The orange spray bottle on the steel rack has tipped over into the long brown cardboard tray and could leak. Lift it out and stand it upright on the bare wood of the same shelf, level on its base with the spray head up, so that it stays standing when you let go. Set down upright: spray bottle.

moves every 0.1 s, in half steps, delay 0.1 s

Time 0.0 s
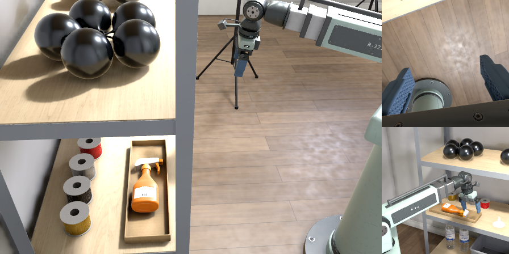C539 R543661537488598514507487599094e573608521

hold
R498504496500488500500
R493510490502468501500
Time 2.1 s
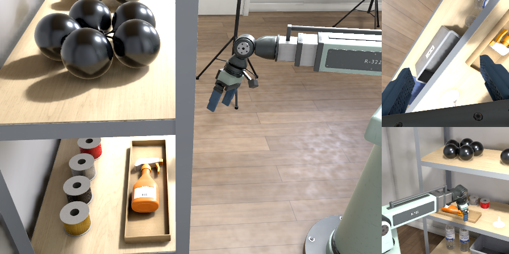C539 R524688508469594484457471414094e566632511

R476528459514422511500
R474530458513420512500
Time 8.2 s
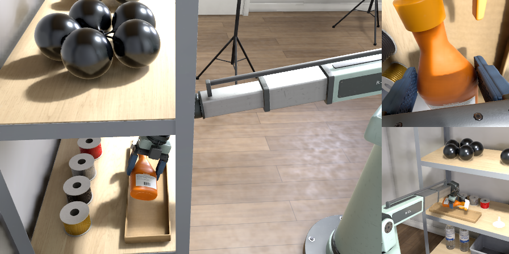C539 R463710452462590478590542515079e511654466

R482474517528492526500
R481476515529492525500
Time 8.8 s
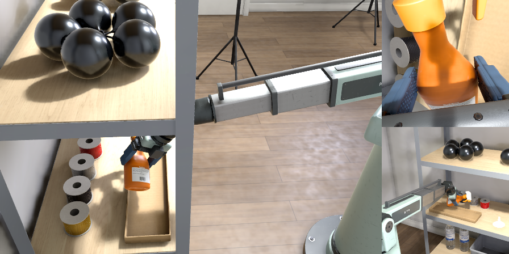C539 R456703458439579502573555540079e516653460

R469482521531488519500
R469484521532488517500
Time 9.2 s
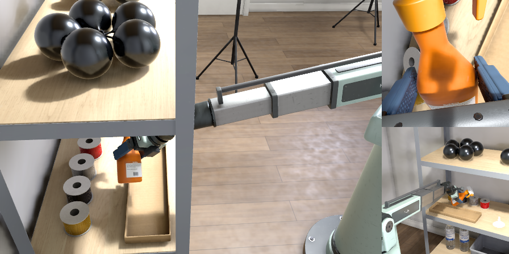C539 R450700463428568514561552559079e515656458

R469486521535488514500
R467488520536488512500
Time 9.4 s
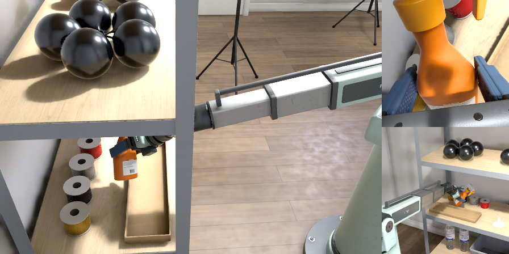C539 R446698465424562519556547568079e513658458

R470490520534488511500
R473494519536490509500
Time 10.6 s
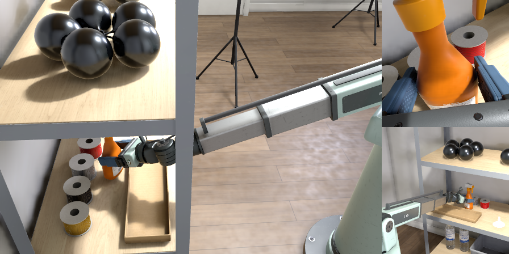C539 R434709473413535535539503592079e507681456

hold
R501502498
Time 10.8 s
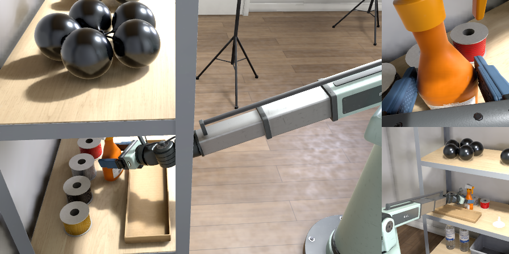C539 R434710473413535535539503592079e507681456

hold
hold
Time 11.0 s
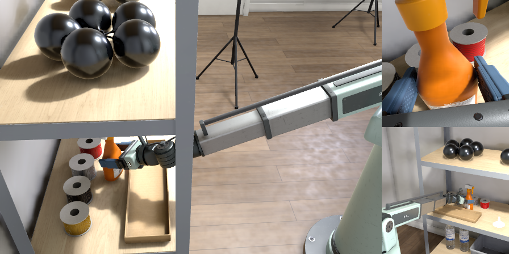C539 R434710473413535536539502592079e507681456

R500502500499500502515
hold
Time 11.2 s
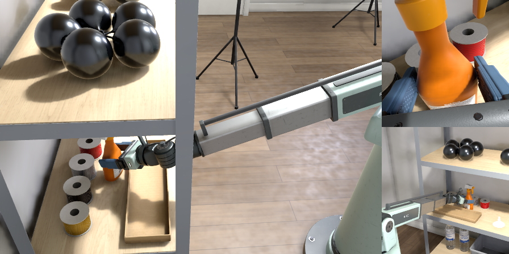C539 R434710473413535536539502592079e507682456

hold
hold
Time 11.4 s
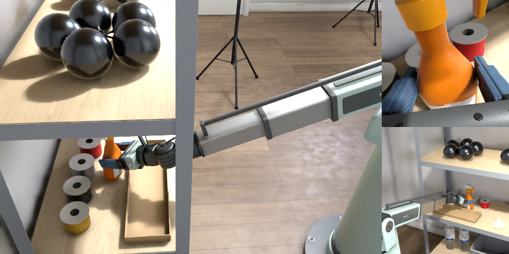C539 R434710473413535536539502592083e507682456

hold
hold
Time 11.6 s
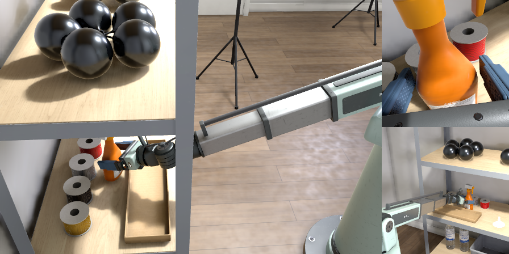C539 R434710473413535536539503592094e507682456

hold
R508496496
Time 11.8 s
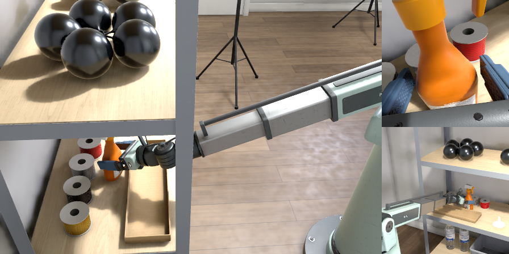C539 R434710473413535535539503592094e507682456

R519492492
R528488489
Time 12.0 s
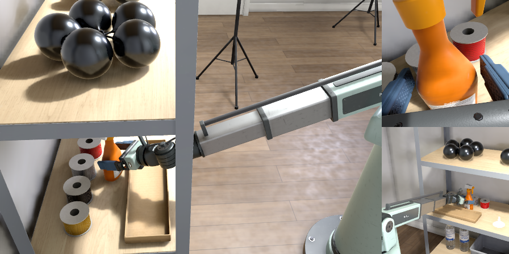C539 R435709472413535535539503592094e509681455

R538482486
R547476481
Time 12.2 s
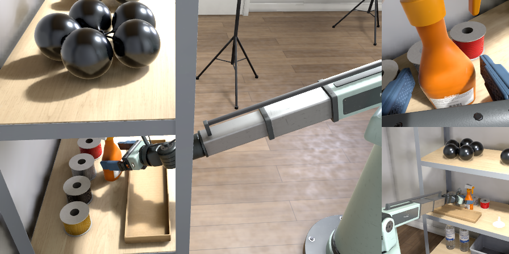C539 R439708471413535535539503592094e513679454

R555472477
R562466474
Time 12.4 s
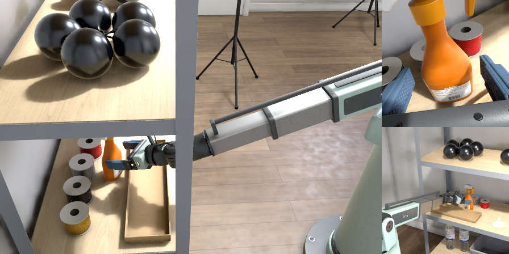C539 R444705469413535535539503592094e519676452

R564462476
R554466478
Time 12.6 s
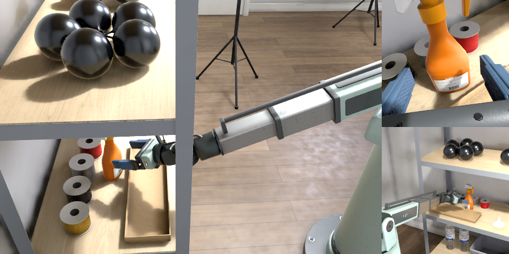C539 R451701466413535535539503592094e526672450

R535476487
R518486493
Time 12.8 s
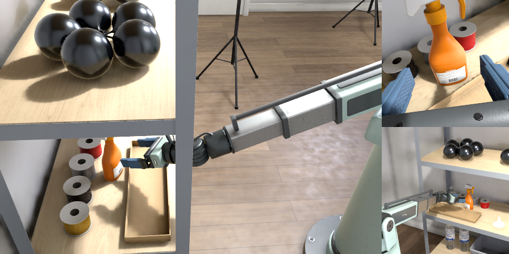C539 R457698464413535535539503592094e530670448

hold
hold
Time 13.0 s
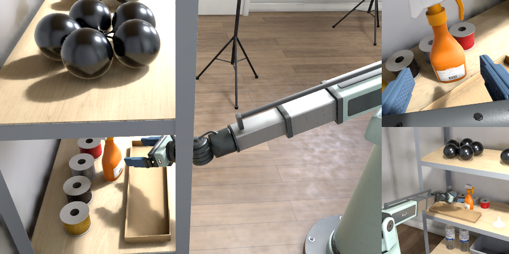C539 R458696463413535535539503592094e531669448

hold
hold
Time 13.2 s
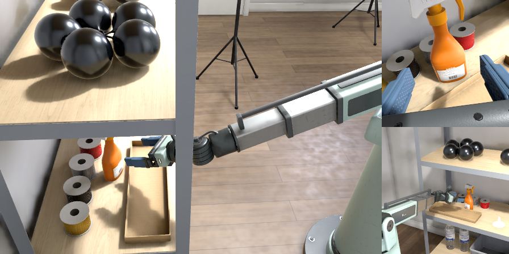C539 R458696463413535535539503592094e531669448

hold
hold
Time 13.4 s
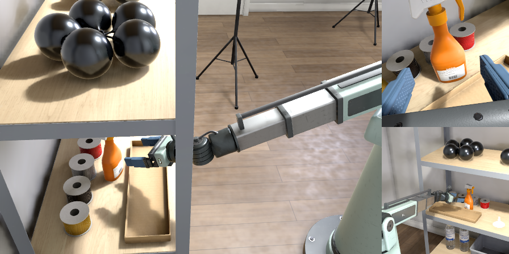C539 R458697463413535535539503592094e531669448

hold
hold
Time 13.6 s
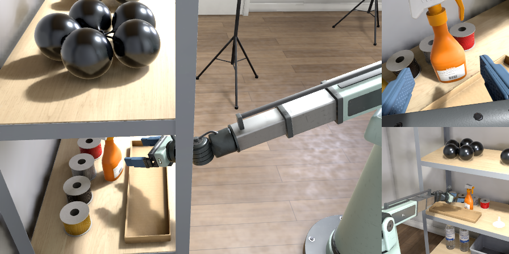C539 R458697463413535535539503592094e531669448

hold
hold
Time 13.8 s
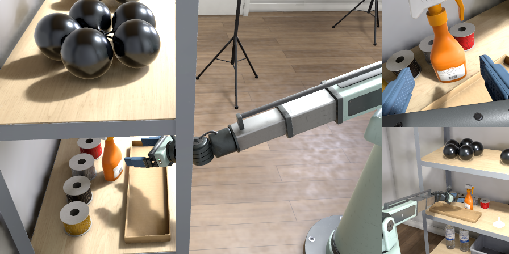C539 R458697463413535535539503592094e531669448

done
